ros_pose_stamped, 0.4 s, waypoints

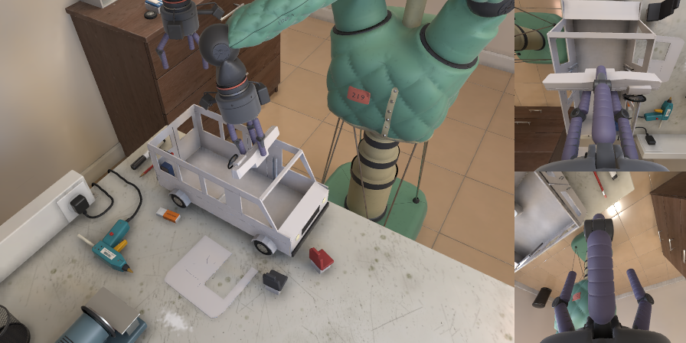R 470 -401 278, 0 0 -100, 0 -100 0, 102. L 593 -120 220, 0 26 -97, 88 46 12, 35. Camera 1129 281 874, -54 -40 -74, -56 83 -4
right_pose: {position: {x: 0.4701, y: -0.4010, z: 0.2776}, orientation: {x: -1.000, y: 0.000, z: 0.001, w: 0.001}}
right_gripper: {position: 0.1019}
left_pose: {position: {x: 0.5931, y: -0.1199, z: 0.2196}, orientation: {x: -0.506, y: -0.852, z: -0.111, w: 0.069}}
left_gripper: {position: 0.0353}

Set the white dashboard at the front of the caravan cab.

right_pose: {position: {x: 0.4699, y: -0.4012, z: 0.2776}, orientation: {x: -1.000, y: 0.000, z: 0.001, w: 0.001}}
right_gripper: {position: 0.1020}
left_pose: {position: {x: 0.5919, y: -0.0794, z: 0.1156}, orientation: {x: -0.506, y: -0.835, z: -0.186, w: 0.112}}
left_gripper: {position: 0.0259}
